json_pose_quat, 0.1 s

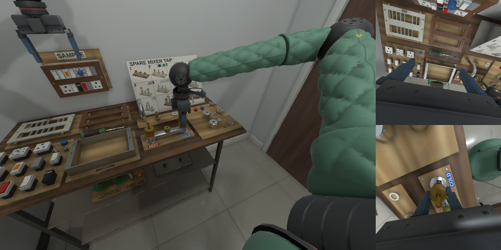R 615 -209 917, 0 0 -100, -99 14 0, 38. L 828 186 1176, 0 0 -100, 0 -100 0, 110. Base. Head -23 38. Camera 142 -34 1294, 72 -31 -62, -39 -92 0
{"right": {"position": [0.615, -0.209, 0.917], "rotation": [0.001, 0.657, -0.754, 0.001], "gripper": 0.038}, "left": {"position": [0.828, 0.186, 1.176], "rotation": [0.001, -1.000, 0.000, 0.001], "gripper": 0.110}, "base": [0.000, 0.000, 0.000], "head": [-0.402, 0.663]}

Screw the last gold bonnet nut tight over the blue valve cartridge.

{"right": {"position": [0.614, -0.209, 0.917], "rotation": [0.001, 0.658, -0.753, 0.000], "gripper": 0.048}}
